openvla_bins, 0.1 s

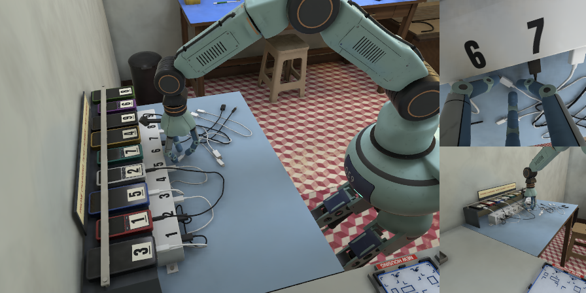R -111 14 965, 3 73 68, 50 -60 62, 28, tips 0 -34 147, 13 8 147, -14 8 147. Base. Camera 672, 0 -75 -66

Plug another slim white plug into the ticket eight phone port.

128 129 129 128 128 128 50 128 128 128 128 128 128 128 128 128 128 128 128
